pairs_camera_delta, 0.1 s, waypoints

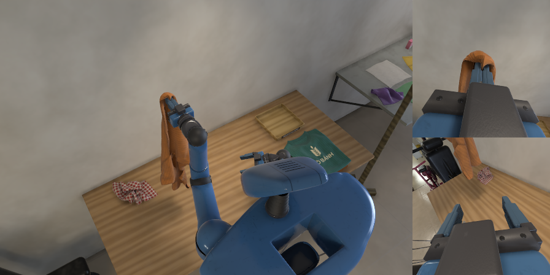R 198 149 1903, -91 22 34, 5 -77 64, 86. L -151 -151 1431, -53 -66 53, 85 -42 32, 5. Base. Camera 2741, -3 -64 -77

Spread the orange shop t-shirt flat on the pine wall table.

R: position x=+1 y=+0 z=-1 | L: position x=+1 y=+0 z=+0 rotation rx=+0.0 ry=+0.1 rz=-0.2 grip=-2 | base forward=+0 left=-87 turn_left=-0.2
